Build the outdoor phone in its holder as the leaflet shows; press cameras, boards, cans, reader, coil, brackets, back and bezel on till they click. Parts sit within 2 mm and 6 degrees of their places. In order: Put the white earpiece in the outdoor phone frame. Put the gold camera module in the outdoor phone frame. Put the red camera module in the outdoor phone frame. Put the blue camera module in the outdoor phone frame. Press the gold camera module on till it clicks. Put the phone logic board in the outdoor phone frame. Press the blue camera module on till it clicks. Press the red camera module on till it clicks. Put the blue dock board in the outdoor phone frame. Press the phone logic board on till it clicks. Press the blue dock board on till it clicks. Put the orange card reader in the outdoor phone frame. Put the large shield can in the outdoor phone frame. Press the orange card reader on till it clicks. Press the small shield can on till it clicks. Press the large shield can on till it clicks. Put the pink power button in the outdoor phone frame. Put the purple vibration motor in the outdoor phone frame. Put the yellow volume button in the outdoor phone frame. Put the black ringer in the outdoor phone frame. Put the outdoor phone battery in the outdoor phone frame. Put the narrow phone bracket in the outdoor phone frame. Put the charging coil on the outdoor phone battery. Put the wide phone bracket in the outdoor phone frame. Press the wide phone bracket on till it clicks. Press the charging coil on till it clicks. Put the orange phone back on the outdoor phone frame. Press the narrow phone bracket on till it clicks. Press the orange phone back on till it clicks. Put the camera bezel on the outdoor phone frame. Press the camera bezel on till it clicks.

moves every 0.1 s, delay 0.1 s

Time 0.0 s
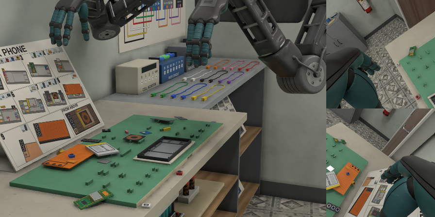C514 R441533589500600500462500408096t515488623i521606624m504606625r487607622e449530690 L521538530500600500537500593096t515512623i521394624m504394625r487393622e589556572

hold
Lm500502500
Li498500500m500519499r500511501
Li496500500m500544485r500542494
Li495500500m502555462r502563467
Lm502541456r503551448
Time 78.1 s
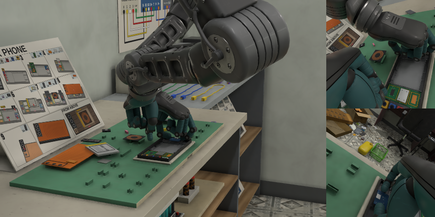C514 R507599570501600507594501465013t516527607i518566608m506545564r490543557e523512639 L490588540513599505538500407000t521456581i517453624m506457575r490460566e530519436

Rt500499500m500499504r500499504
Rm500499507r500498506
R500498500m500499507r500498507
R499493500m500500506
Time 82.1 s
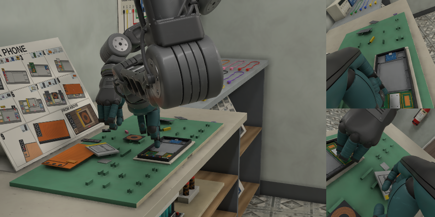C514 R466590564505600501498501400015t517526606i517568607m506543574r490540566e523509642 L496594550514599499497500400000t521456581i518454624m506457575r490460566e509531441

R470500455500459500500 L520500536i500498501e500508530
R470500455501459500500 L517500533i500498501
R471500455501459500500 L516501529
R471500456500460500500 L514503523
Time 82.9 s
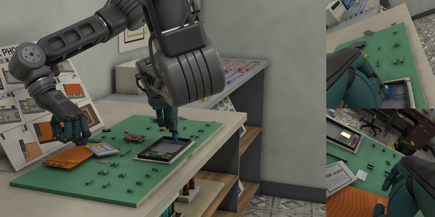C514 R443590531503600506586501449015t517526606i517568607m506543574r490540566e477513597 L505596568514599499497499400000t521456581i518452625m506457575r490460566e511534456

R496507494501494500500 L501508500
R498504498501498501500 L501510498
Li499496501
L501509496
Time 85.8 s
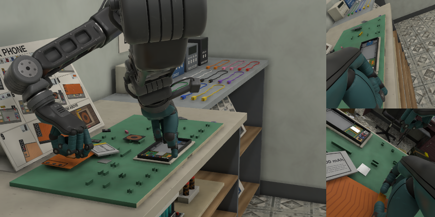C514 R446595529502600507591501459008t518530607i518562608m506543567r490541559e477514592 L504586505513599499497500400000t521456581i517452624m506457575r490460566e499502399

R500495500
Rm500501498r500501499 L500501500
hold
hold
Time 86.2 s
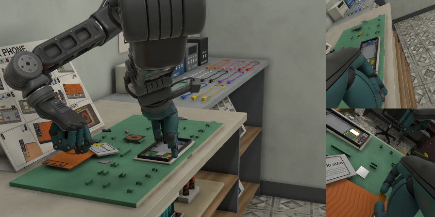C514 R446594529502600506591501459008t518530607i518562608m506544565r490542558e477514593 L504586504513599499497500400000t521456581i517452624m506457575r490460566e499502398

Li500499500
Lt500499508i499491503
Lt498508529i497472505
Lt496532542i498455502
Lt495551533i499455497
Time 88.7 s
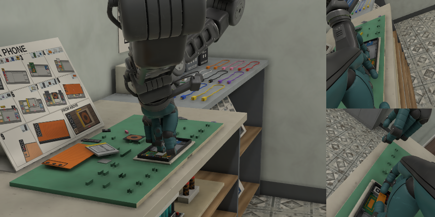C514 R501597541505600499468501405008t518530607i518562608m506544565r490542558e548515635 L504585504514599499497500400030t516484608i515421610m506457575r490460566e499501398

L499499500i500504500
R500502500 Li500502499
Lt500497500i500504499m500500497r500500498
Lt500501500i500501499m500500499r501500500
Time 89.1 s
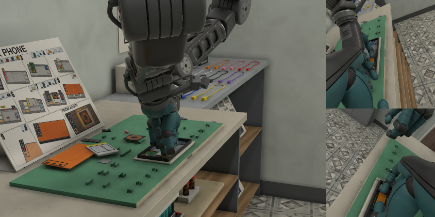C514 R503599542505600499464501407008t518530607i518562608m506544565r490542558e551514635 L504585504513599499497500400025t516481606i516426607m506457574r490460566e499501398

Lt500498500i500503500m500500499r500500499
Lt500501500i500500501m500500501r500500501
R500501500500501500500 Lt500497500i500504501m500500501
R500503500t500502499i501496498 Lt501497500
R500503500t500501499i500499499
Rt500499500i500501500 L499500501t501500500
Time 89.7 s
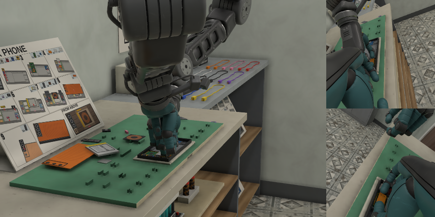C514 R503600542505600499463501407008t518530607i518562608m506544565r490542558e551515634 L504585504513599499497500400019t516477606i517431608m506457574r490460566e499501398

R500501500t500497500i500503500 L493501504500502501500t500498500i500503499m500500498r500500498
R500500500i500503500 L486503509500505502500t500501500i500501499m500500501r500500501
R500497500t500499500 L475506516500509504500t500497500i501503499m500500499r500500499
R500493501 L466507523501511505500t500499500i500498500m500500501r500500501
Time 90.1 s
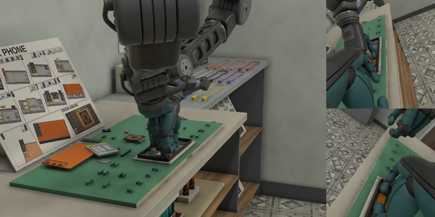C514 R503600541505600499463501407012t518527607i518565608m506544565r490542558e551515634 L500586507511599499492499400017t517477606i517433607m506457574r490460566e494506401

R500484507m500499504r500499503 L459508528501513506500e470530524
R499477512m500500506r500499505 L456509530501514506500e468529528
R499482511m500500506r500499506 L455510531502515507500e465526530
R499492506m500500505r500499505 L454509530502515507500e463522530
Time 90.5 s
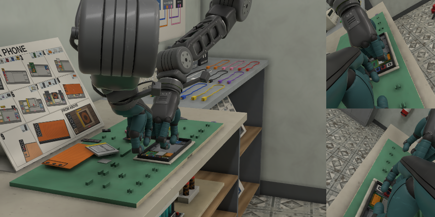C514 R503593545505600499463501407012t518528607i518565608m506544569r490541561e552510639 L483589519502600499473499404016t517475606i517431607m506457574r490460566e481518412

Ri499500500m500500504 L458508526502514506500e467518529
Rr500500502 L464508523502512505500
L474508517502509503500
L483508511502505502500
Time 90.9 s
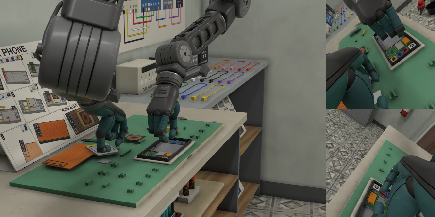C514 R502592545505600499463501407012t518528607i517566608m506544574r490540565e552510639 L466593530494600502455499410016t517475606i517431607m506457574r490460566e469524423

L492507505501502501500
L498505502
L500502500
hold
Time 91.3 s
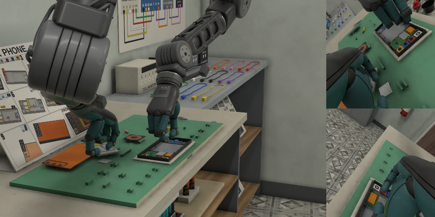C514 R502592545505600499463501407012t518528607i517566608m506544574r490540566e552510639 L463595532493600503453499412016t517475606i517431607m506457574r490460566e468525425

hold
hold
R502498505 L504505504
R505496511 L507509506
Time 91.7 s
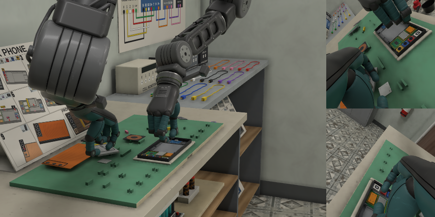C514 R502592546505600499463501407012t518528607i517566608m506544574r490540566e552509639 L463596532493600503453499412017t517475606i517431607m506457574r490460566e468525425

R509496522 L508510507
R512498530 L506509505
R514499537 L503509503
R516499540 L501509501
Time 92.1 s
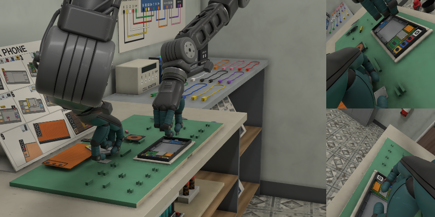C514 R507590557505600499463501407012t518528607i517566608m506544574r490540566e555499646 L466600534493600503453499412017t517475606i517431607m506457574r490460566e470527428

R515499538 L499507500
R513500533 L499505500t500495500i500504500
R509500524 L500503500
R506500516 L500502500i500504500
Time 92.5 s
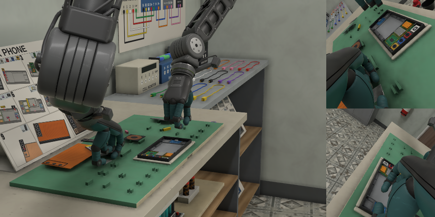C514 R512590570505600499463501407012t518528607i517566608m506544574r490540566e557488651 L465602534493600503453499412013t517473606i517433607m506457574r490460566e470527428

R502500508 Lt501498500i501504500
Li501504501
R500500499 Li500502501
L500500498t500501499i500501499
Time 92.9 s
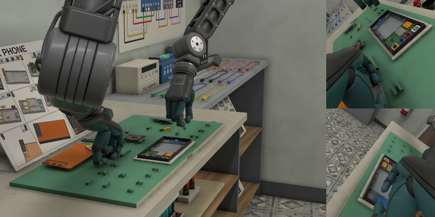C514 R513590573505600499463501407012t518528607i517566608m506544574r490540566e557484653 L465602535493600504453500412010t518471607i518436608m506457574r490460566e470527428

Lt500499498i500503498m500500497r500500497
L499500499
L500498500t500496499i500503499m500500497r500500497
L500495500m500500497r500500497
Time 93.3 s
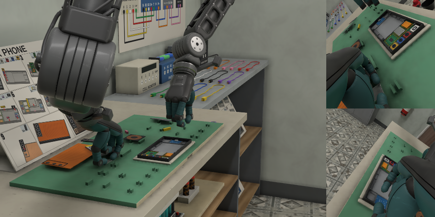C514 R513590573505600499463501407012t518528607i517566608m506544574r490540566e557484653 L465602534493600503453499412010t518471606i518436607m506457571r490460563e470527428

L500490500m500500497
L500487500i501504499m500500497r500500497
L500488500m500500497r500499497
L501492500
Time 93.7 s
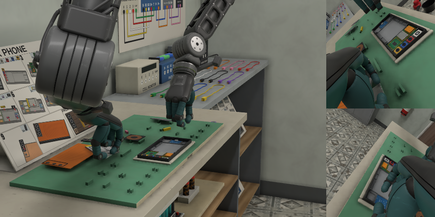C514 R513590573505600499463501407012t518528607i517566608m506544574r490540566e557484653 L465597534493600503453499412009t518471606i518436608m506457567r490460559e469526427

L501496500m500499498
Lm500499498r500499499
hold
hold
L503500501500506500500
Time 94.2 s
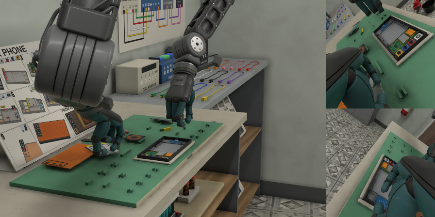C514 R513590573505600499463501407012t518528607i517566608m506544574r490540566e557484653 L466596534493600503453499412010t518471606i518436608m506456564r490458558e469526426

L507500503500513500500
L512500506499522499500
L517500508499529499500
L520500509499535499500
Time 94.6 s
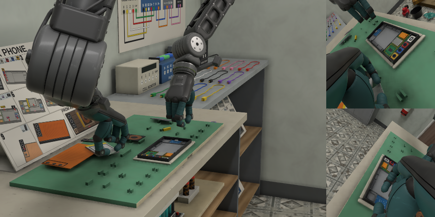C514 R513590573505600499463501407012t518528607i517566608m506544574r490540566e557484653 L469596536494600504434499425010t518471606i518436608m506456564r490458557e462527432

L522500509499538499500e481508537
L523500509498540499500
L524500509498540499500
L523499510498540499500
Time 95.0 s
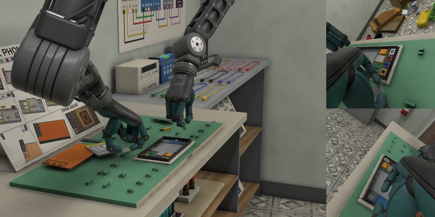C514 R513590573505600499463501407012t518528607i517566608m506544574r490540566e557484653 L479596539497600504404499470010t518471606i518436608m506456564r490458557e455530449

L522500509498539499500
L520500508498535500500
L517500507498529500500
L512501505499521500500
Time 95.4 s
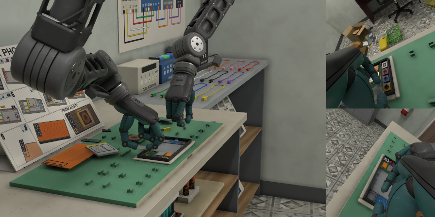C514 R513590573505600499463501407012t518528607i517566608m506544574r490540566e557484653 L488596543499600503403499523010t518471606i518436608m506456564r490458557e452530467

L508502503499513500500
L504503501499506500500
L502502500500502500500
hold
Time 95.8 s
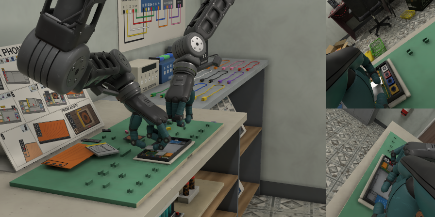C514 R513590573505600499463501407012t518528607i517566608m506544574r490540566e557484653 L491597544500600501408499539010t518471606i518436608m506456564r490458557e452530472

hold
L500500500500500500500
hold
hold
L500502500
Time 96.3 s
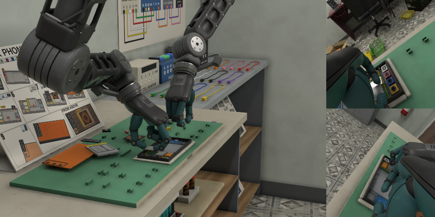C514 R513590573505600499463501407012t518528607i517566608m506544574r490540566e557484653 L491597544500600502408499539010t518471606i518436608m506456564r490458557e452530472

L500503500t500498499
L500503500t500499500i500501500
Lt500501500i500499500
Lt500503500i500498500
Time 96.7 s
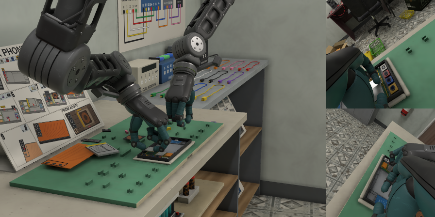C514 R513590573505600499463501407012t518528607i517566608m506544574r490540566e557484653 L491598544500600502408499539010t517471607i518436608m506456564r490458557e452530472

Lt500502500
L500497500m500501504r500501503
L499493501m500500506r500501505
L495486504i499499500m500501507r500501506
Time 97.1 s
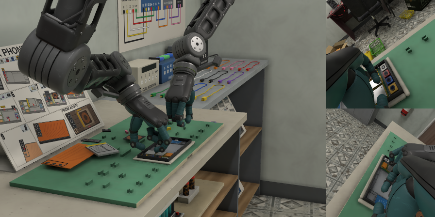C514 R513590573505600499463501407012t518528607i517566608m506544574r490540566e557484653 L491597544500600502408499539013t517473607i518434608m506456567r490459559e452530472

L492481508m500500505r500501505
L493485508m500500504
L496493504r500500502
L499499501
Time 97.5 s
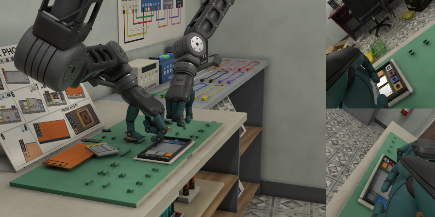C514 R513590573505600499463501407012t518528607i517566608m506544574r490540566e557484653 L488591547500600502408499539013t517473607i517433608m506457573r490460565e450529473

hold
hold
hold
B500499500
B500491500
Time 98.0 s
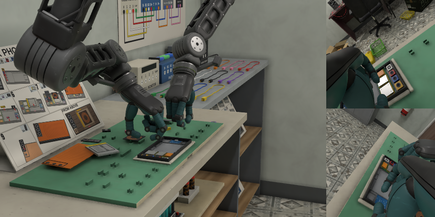C514 R513590573505600499463501407012t518528607i517566608m506544574r490540566e557484653 L488591547500600502408499539013t517473607i517433608m506456574r490460566e450529473

B500476500
B500459500
B500448500
B500446500
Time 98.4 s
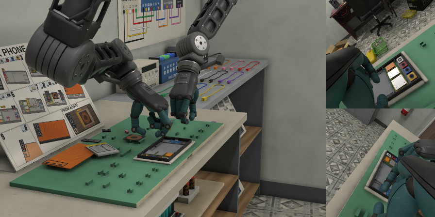C514 R519590586505600499463501407012t518528607i517566608m506544574r490540566e562484666 L493591560500600502408499539013t518473607i517433608m506456574r490460566e456529487

B499453500
B499466499
B500483499
hold
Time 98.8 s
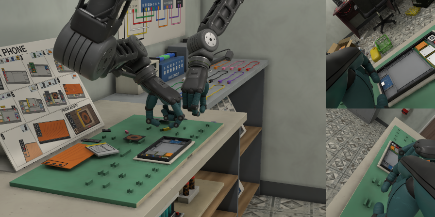C514 R525590601505600499463501407012t518528607i517566608m506544574r490540566e569484680 L500591575500600502408499539013t517473607i517433608m506456574r490460566e462529501

hold
L500500498
hold
hold
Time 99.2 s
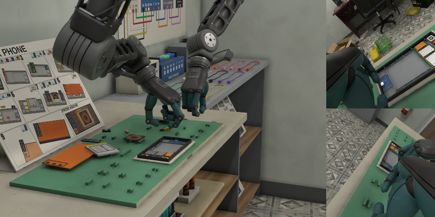C514 R525590600505600499463501407012t518528607i517566608m506544574r490540566e568484680 L499591574500600502408499539013t517473607i517433608m506456574r490460566e461529500

hold
hold
Rt508505502i500505503m500500504r500500501
Rt530519501i498526509m499504523r500499513
